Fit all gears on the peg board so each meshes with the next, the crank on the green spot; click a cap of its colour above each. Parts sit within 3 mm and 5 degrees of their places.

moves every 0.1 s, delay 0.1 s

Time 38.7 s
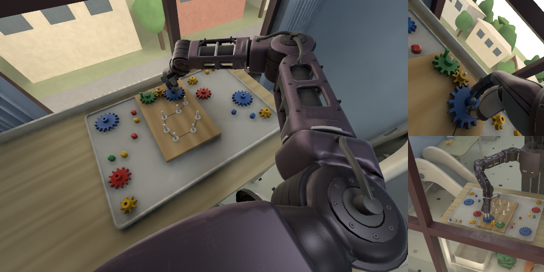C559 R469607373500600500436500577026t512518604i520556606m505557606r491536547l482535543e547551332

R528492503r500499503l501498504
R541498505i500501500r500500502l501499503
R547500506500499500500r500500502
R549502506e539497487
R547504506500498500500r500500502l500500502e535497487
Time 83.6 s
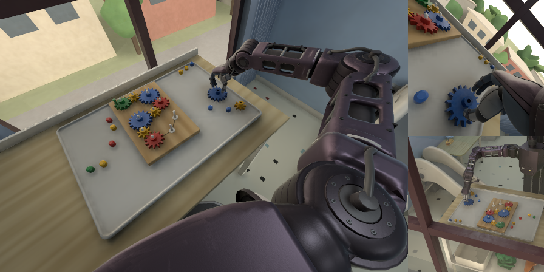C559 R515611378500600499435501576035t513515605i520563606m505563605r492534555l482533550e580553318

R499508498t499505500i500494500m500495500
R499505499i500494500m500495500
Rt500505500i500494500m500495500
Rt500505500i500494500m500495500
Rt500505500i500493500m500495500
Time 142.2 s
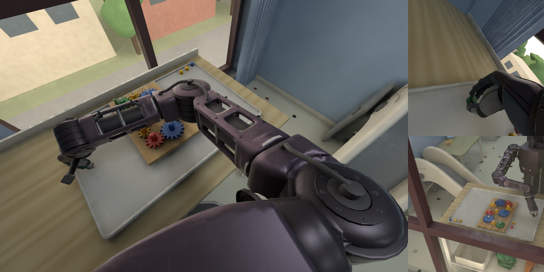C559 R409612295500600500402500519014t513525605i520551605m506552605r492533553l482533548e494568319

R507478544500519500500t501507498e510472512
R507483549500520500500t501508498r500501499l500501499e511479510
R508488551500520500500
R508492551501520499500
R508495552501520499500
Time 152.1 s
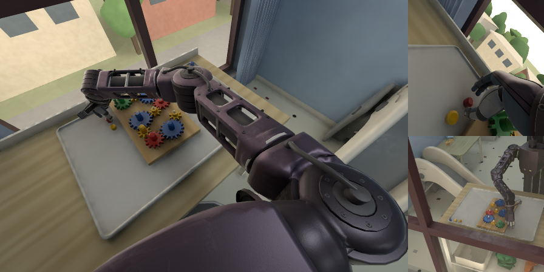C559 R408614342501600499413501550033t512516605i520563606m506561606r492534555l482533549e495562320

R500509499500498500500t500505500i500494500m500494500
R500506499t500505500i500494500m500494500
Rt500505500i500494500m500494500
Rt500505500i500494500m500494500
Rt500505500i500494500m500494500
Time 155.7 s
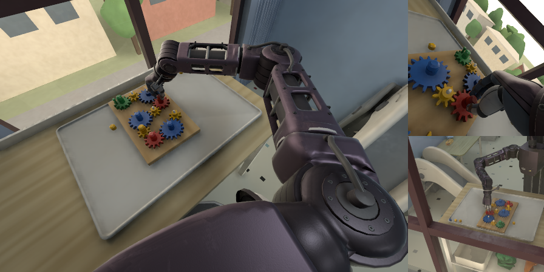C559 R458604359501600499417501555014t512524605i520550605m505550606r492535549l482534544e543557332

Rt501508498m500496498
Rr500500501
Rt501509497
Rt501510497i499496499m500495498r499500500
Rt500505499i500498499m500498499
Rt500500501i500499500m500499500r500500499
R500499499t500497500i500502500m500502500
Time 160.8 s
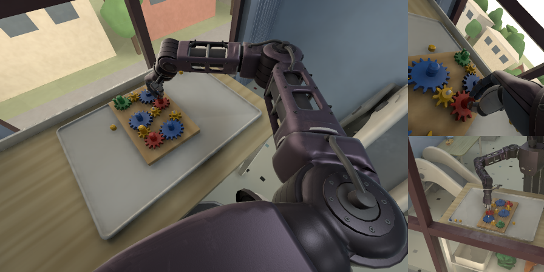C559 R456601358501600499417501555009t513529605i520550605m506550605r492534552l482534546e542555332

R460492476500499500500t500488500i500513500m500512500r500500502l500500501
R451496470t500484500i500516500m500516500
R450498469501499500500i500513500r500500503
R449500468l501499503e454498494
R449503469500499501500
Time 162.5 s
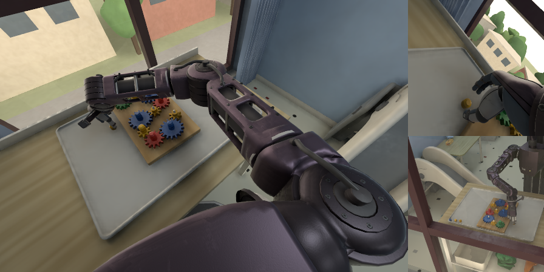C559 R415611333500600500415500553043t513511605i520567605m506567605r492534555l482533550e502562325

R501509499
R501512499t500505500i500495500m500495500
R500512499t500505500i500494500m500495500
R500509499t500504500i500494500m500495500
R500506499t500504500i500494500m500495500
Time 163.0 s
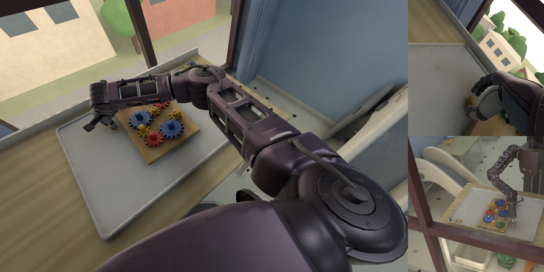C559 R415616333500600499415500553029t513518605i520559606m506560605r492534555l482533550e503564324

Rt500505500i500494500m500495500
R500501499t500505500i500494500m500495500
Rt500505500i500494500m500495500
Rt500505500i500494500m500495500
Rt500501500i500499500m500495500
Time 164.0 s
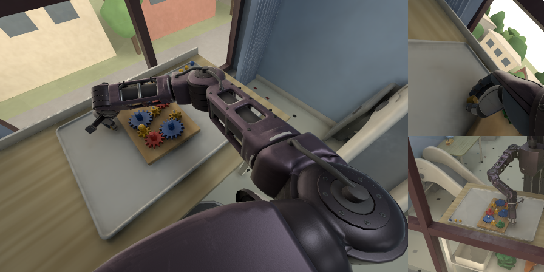C559 R415617333500600500415500553014t513525604i520550606m505552605r492534554l482533548e503565324

Rr500500498
hold
Rt501509498m499496498r500500498l500500498
Ri499495498
Rr499501498
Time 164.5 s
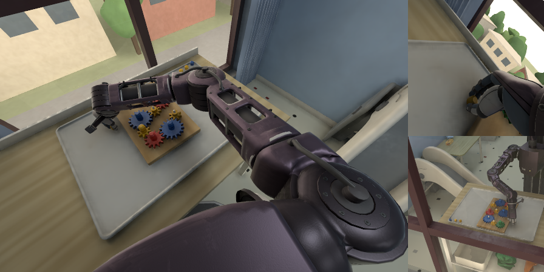C559 R415617333500600500415500553013t513524605i520549606m505551605r492534550l482533546e503565324

R501492500m500496498l500501499
R503480500
R511469501e512480508
R523462502r500501499l500501499
R536462505
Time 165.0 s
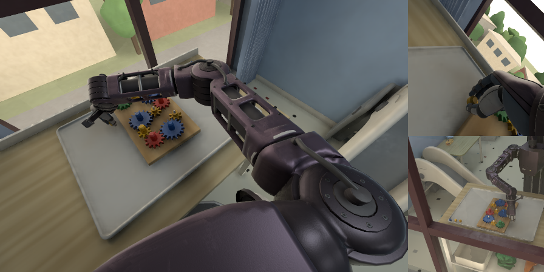C559 R420608334500600500415500553013t513524605i520549606m505551605r491535549l482534544e507560327

R546470507
R552479508
R555486508e555489510
R556491508500499499500
R556494508
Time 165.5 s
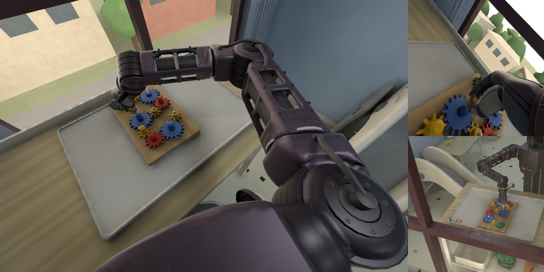C559 R442598338499600500415500553013t513524605i520549606m505551605r491535548l482535544e527555332

R556497508
R557500508
R551505507
R540510506
R526511504
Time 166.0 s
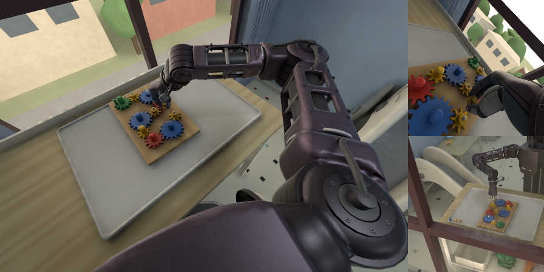C559 R470598342500600500415500552013t513524605i520549606m505551605r491535548l482535544e557555329

R512508501
R503505500
R499503499
R499502499
hold
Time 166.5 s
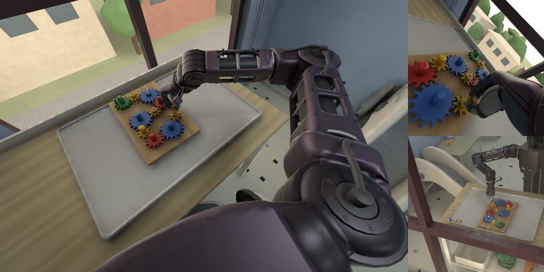C559 R473601343500600500415500552013t513524605i520549606m505551605r491535548l482535544e561556328

hold
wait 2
R498502499
R497506499e500501500
R498509499e500501500
R499509499
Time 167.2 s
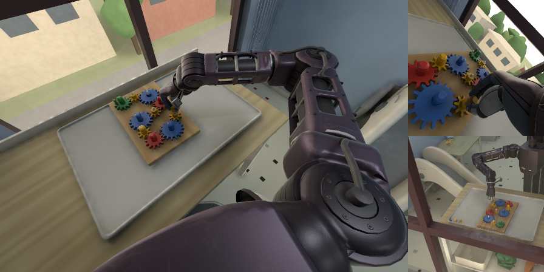C559 R473603343500600500415500552013t513524605i520549606m505551605r491535548l482535544e560557328

R500508499
R499506499
R499504499
hold
hold
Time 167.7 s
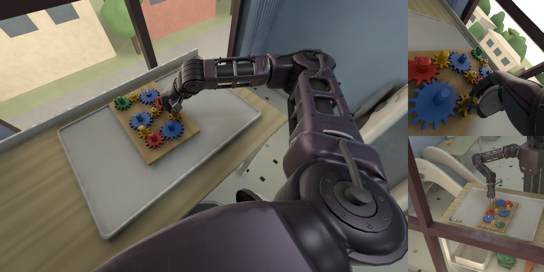C559 R473606343500600500415500552013t513524605i520549606m505551605r491535548l482535544e560558328

R500500499t501507498i499496499m500498499
Rt500502500i500499500m500499500
R501499499t500499500i500501500m500501500
R501497499t500497500i500503500m500503500
R502489498t500495500i500505500m500505500
R504482497t500493500i500510499m500508500r500500502l500500501
R509484493t500497500i500509499m500505500l501498503
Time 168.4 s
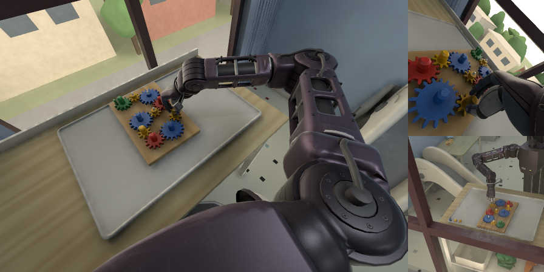C559 R473605342500600500415500552020t513521605i520553606m505554605r491535548l482535544e561557328

R513493491i500505500m500503500r500499505
R510503493t500501500i500501500l500499502
R504510496r500499504l500500501
R501517498r500500502l500500501
R502521498r500500502l500500501
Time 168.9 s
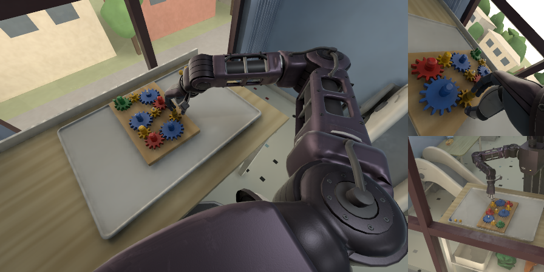C559 R477602340500600500415500552029t513518605i520560605m505559605r492534554l482533547e565556327

R503521498l500500501
R503520498l500500501
Ri500501502m500502502l500500501
Rm501503503l500500501
Rl501500501
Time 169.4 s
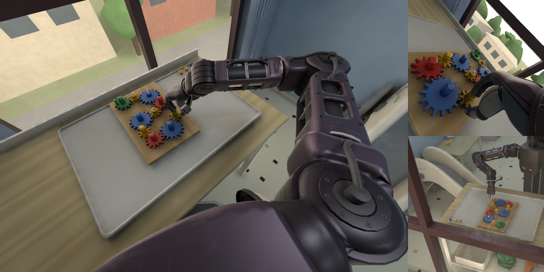C558 R477603341496600503415496552027t513518605i519559604m505558604r492534556l482533549e566558327

R500513500i501502502
R497500502i501502502m501504503
R492496504l500500501
R486499508
R486502507i499500500
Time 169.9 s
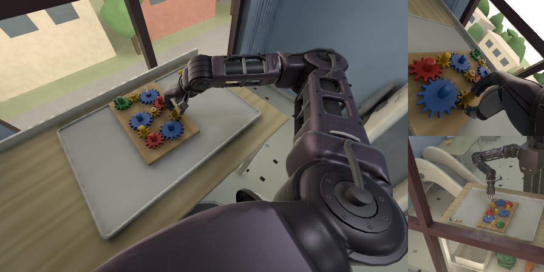C559 R475602341500600500415500552030t513518605i520561606m506561607r492534556l482533550e563557327

R492502503i499499499m500499499
hold
Rm499498499
hold
R499501499t500506500i500495500m500494500
R499506499e500500500
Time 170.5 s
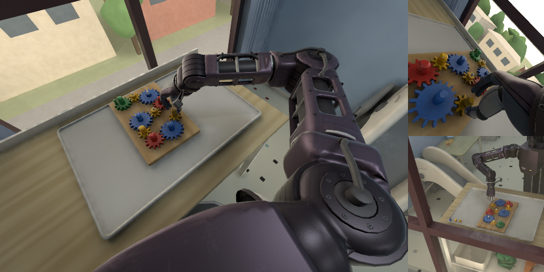C559 R473603342500600500415500552027t513520605i520559605m505559606r492534556l482533550e561557328

R499511500t500506500i500495500m500494500
R500509500t500505500i500495500m500494500
R500504499t500503500i500495500m500494500
R500499499t500500499i500495500m500498499
R499497499t500505498i500498499m500497498
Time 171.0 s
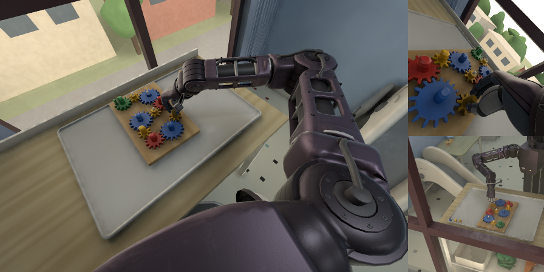C559 R473606343500600500415500552015t513525605i520553606m506552607r492534556l482533550e561558328

R499495499t500507498r500500498l500500498
R500493499
Rt500506499r500500497
R499496498l501500498
Rm500497499r500500498
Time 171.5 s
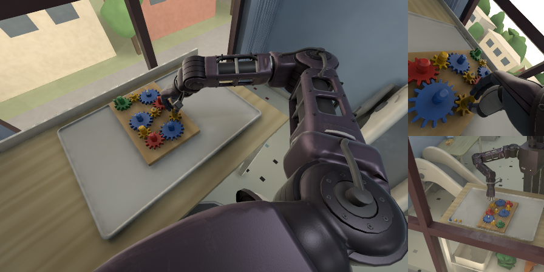C559 R473604343500600500415500552012t513527604i520552605m506551605r492534553l482533548e561557328

Rr500501498l500501498
Ri500499500
Rt501503499
R500498499t501502499m500498499
R502487500500502500500t500501500m500499500
R508475503500504500500t500498500i500502500m500501500
R524471511500509500500t500492500i500507500m500508500r500499501l500500501
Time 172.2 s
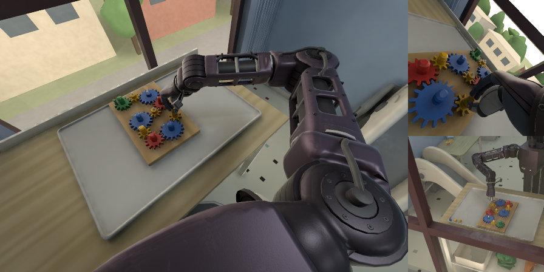C559 R474603343500600500415500553009t513529604i520551605m506551605r492535551l482534546e561556328

R541476519500513500500t500484500i500515500m500516500r500499502l500499502
R552485524500515500500r500499503
R555492526500515500500r500500502l501499502
R555497526501515500500r500500502e538495476
R554499526501515499500i500501500l500500501e534496476
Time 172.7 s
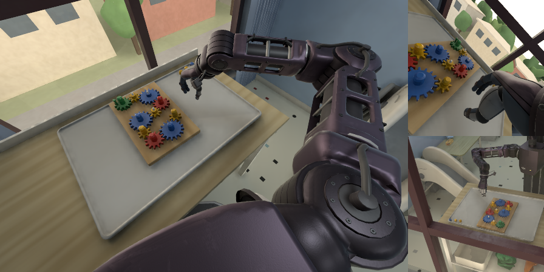C559 R493593352500600500428500569039t513514604i520565605m506566605r492534554l482533548e576552321

R549499523500513499500l500500501e527497479
R539500518500511500500r500500501l500500501e520498483
R522500510
R508500504
R500500500500500499500
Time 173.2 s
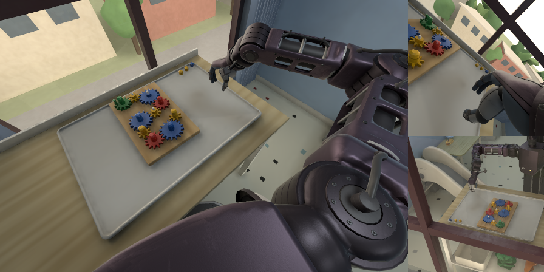C559 R514593362499600500443499582041t513512604i520566605m506567605r492534555l482533550e588550312

hold
hold
B500500503
B501499513
B503498527
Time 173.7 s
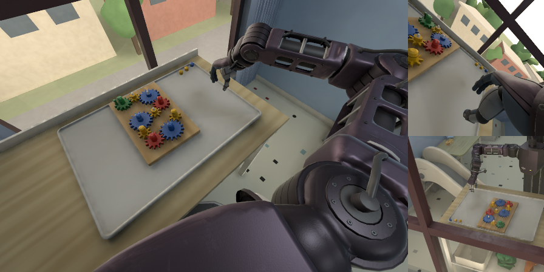C559 R515593362500600500443500582041t513512604i520566605m506567605r492534555l482533550e588550312

B505498541
B506497553
B506497562
B507496569
B507496573
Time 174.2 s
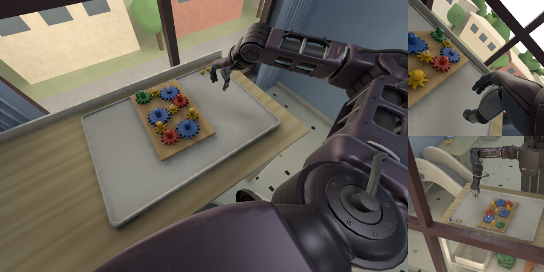C559 R514593362500600500443500582041t513512604i520566605m506567605r492534555l482533550e588550312

B508496574
B507497571
B507497568
B506497560
B505497551
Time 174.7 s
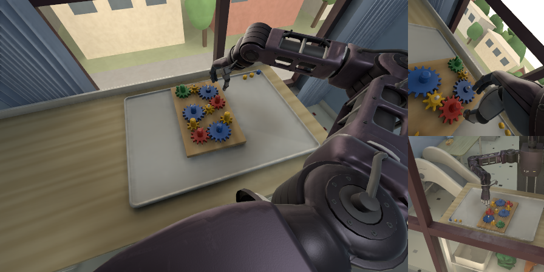C559 R514593362500600500443500582041t513512604i520566605m506567605r492534555l482533550e586550314

B504497538
B503498525
B501499511
hold
hold
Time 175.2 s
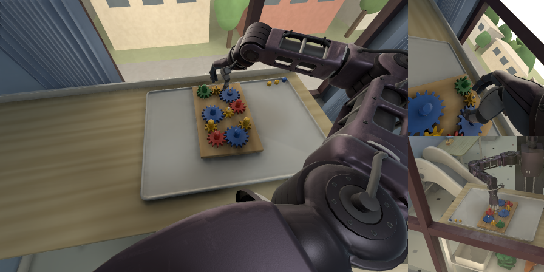C559 R515593362500600500443500582041t513512604i520566605m506567605r492534555l482533550e588550312

hold
hold
R512500506500503500500
R526499513500506500500
R542499521500510500500
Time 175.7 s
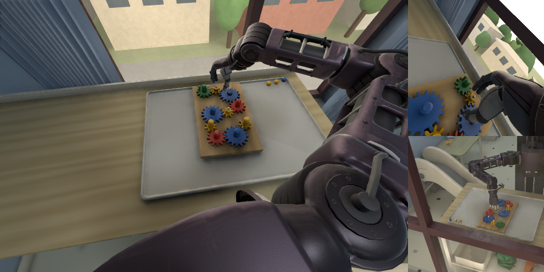C559 R518593364500600500445500583041t513512604i520566605m506567605r492534555l482533550e590550310

R549500526500513500500
R553500528500514500500
R554500528500514499500
R554500528501514499500
R554502528501515499500
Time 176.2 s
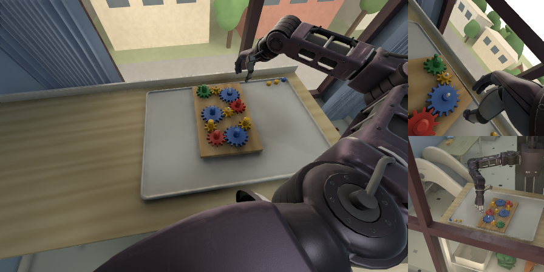C559 R539593376500600499462500592041t513512604i520566605m506567605r492534555l482533550e594550305

R553507527501515500500
R551513527500514500500
R548523525500514500500
R540532522500514499500
R527537514501513499500e494506508
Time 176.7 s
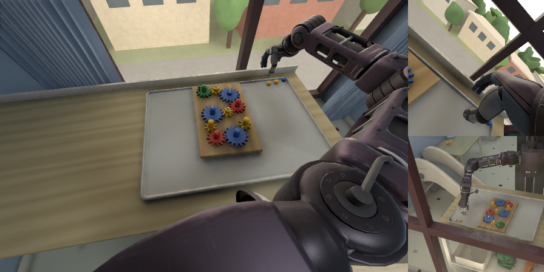C559 R566598389499600499486500599041t513512604i520566605m506567605r492534555l482533550e595552304

R515536508501510499500
R505524503501506499500
R500512500
R498503499
hold
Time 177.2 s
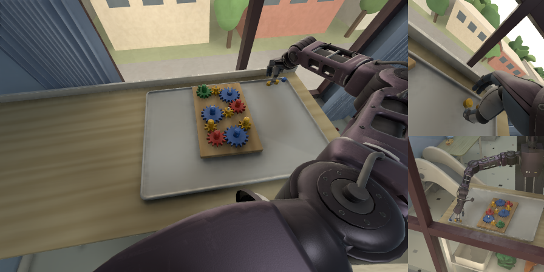C559 R574612394500600500500500600041t513512604i520566605m506567605r492534555l482533550e592554307

hold
hold
hold
R498499499
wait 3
R502503497
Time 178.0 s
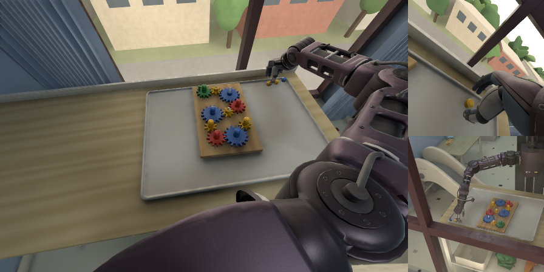C559 R574612394500600500500500600041t513512604i520566605m506567605r492534555l482533550e592554307

R504507495
R504509496
R502508497
R500505495
R500501491
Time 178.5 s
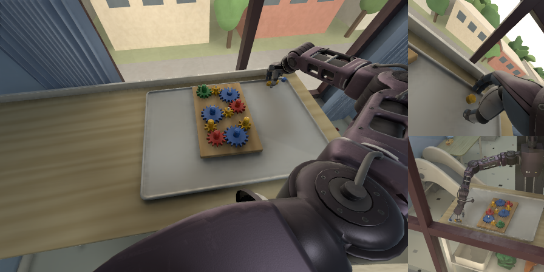C559 R575616392500600500500500600041t513512604i520566605m506567605r492534555l482533550e593555306

R500499489
R499499490
R499500493
R500500495
hold
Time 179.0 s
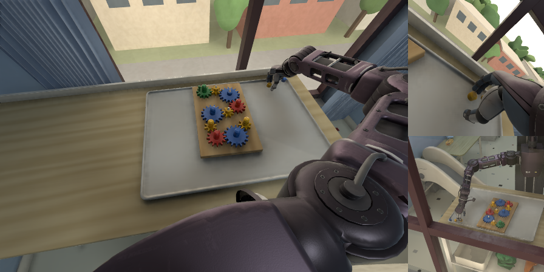C559 R575616388500600500500500600041t513512604i520566605m506567605r492534555l482533550e595554303

hold
hold
R499499504t500505500i500496500m500495500
R499499509
R499501510i500495500m500495500
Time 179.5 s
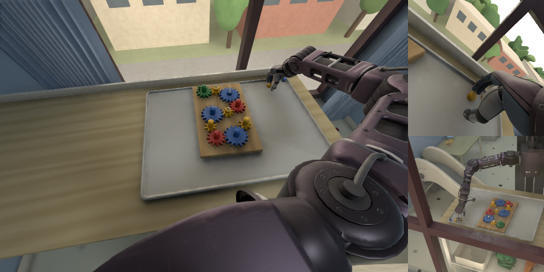C559 R575616389500600500500500600037t513514604i520564605m506564605r492534555l482533550e595554303

R500504508t500503500i500496500m500495500
R500505504t500503500i500496500m500495500
R500505501i500496500m500495500
Rt500503500i500496500m500495500
Rt500503500i500496500m500495500
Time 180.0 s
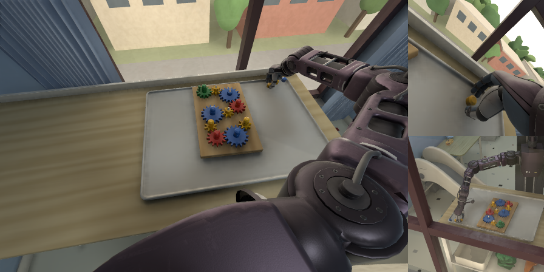C559 R576618392500600500500500600026t513519604i520558605m506557605r492534555l482533550e593556306

Ri500496500m500495500
Rt500498500i500496500m500495500
Ri500496500m500495500
Ri500496500m500495500
Ri500496500m500495500
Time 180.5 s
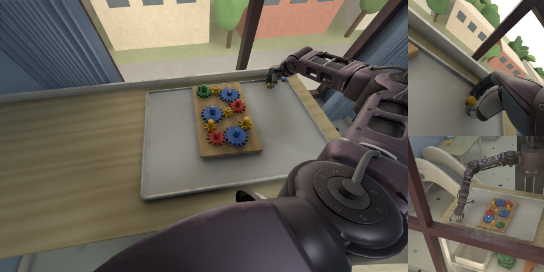C559 R576618392500600500500500600019t513519604i520551605m506549605r492534555l482533550e593556306

R497493499500499500500i500496501m500495500
R495481498500498500500i500496500m500499499
R485470496500496500500i500495500m500500499
R471466492500494500500t500502500m499498499
R457469490500493500500t500507499i499498499m499496499r500500499l500500499
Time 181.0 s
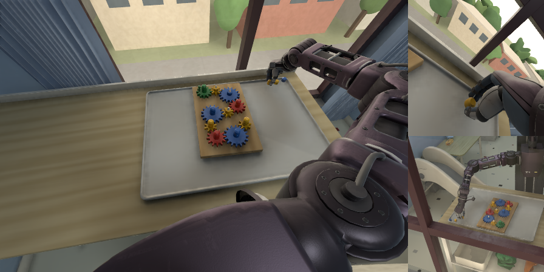C559 R570609391500600500495500600016t513517604i520546606m506546605r492534555l482533550e594553305

R448476488500492500500r500500497l501500498
R444484487500491500500t500508499i499498499m500496499
R443490486500491500500t500508499i499496499l501500498e490498512
R442493486500492500500t500508499m500495498r500500498l500500498e487498514
R442495486500492501500i499495498r500500498l500500498e484500516
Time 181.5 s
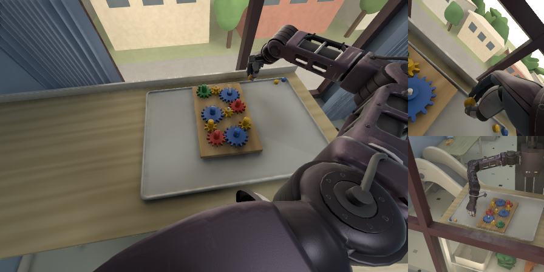C559 R543601385501600501481500598014t513519604i519546606m505545606r492534552l483533547e590552309

R441497486499491501500r500500498l500500498e481502518
R441499486499491500500r500500498l500501498e477502520
R445500487500492500500i500497499r500501498e477501519
R453500489500494500500t500506499i500498499m500497498
R468500492500496500500l500501500
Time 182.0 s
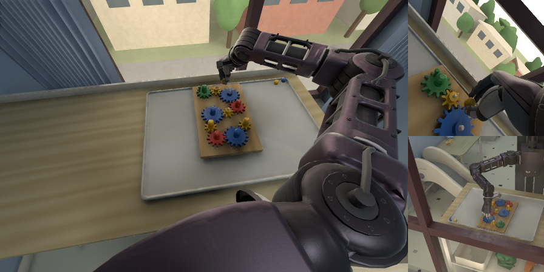C559 R518601379500600500469500595014t513518604i520546605m505544605r492534549l482534545e582553317

R485501496
R496502498500499501500r499501501
R500502499
hold
hold
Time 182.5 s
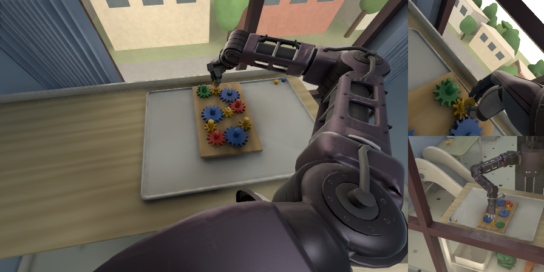C559 R512601378500600500466500594014t513518604i520546605m506545605r491535550l482534545e578554320

hold
hold
hold
R500500499
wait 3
R501500501
R502500502
R501502502
R500504500
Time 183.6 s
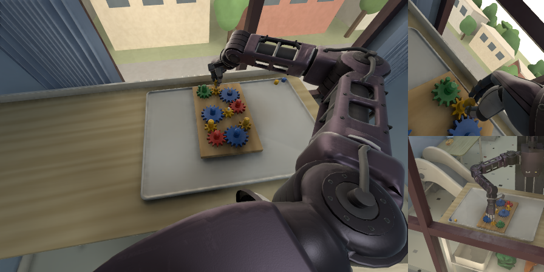C559 R513602379500600500466500594014t513518604i520546605m506545605r491535550l482534545e578554320

R499507499
R500509499
R500508499
R499506499
hold
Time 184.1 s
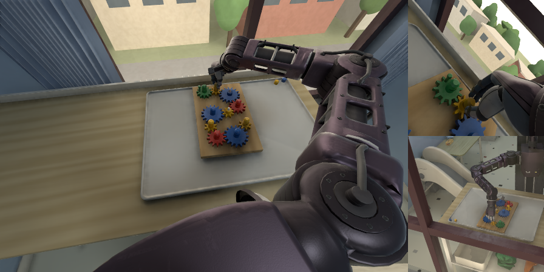C559 R513606379500600500466500594014t513518604i520546605m506545605r491535550l482534545e578555320

hold
R500501500t501508499m499496499
Rr500500499
Rt501510498m499496498
Rt500505499i500499500m500498499
